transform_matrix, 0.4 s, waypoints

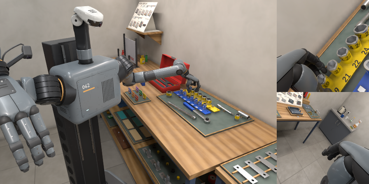R 423 -398 1198, 0 0 -100, 100 0 0, 96, tips 17 -13 122, 29 106 123, 6 107 125, -18 107 121. L 233 731 850, 2 3 -100, -69 -72 -4, 35, tips 16 -21 124, 26 -73 125, 6 -73 125, -13 -41 64. Base. Camera 801 -492 1453, -60 68 -42, 75 66 -2
right matrix: 0.004 1.000 -0.003 0.423 1.000 -0.004 -0.002 -0.398 -0.002 -0.003 -1.000 1.198; gripper: 0.096; thumb: 0.017 -0.013 0.122; index: 0.029 0.106 0.123; middle: 0.006 0.107 0.125; ring: -0.018 0.107 0.121
left matrix: 0.724 -0.690 0.018 0.233 -0.690 -0.723 0.034 0.731 -0.010 -0.037 -0.999 0.850; gripper: 0.035; thumb: 0.016 -0.021 0.124; index: 0.026 -0.073 0.125; middle: 0.006 -0.073 0.125; ring: -0.013 -0.041 0.064
base: 0.000 0.000 0.000

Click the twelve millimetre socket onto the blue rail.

right matrix: 0.000 1.000 0.000 0.423 1.000 0.000 0.000 -0.398 0.000 0.000 -1.000 1.198
left matrix: 0.724 -0.690 0.018 0.230 -0.690 -0.723 0.034 0.736 -0.010 -0.037 -0.999 0.876; index: 0.026 -0.072 0.125; ring: -0.013 -0.041 0.066
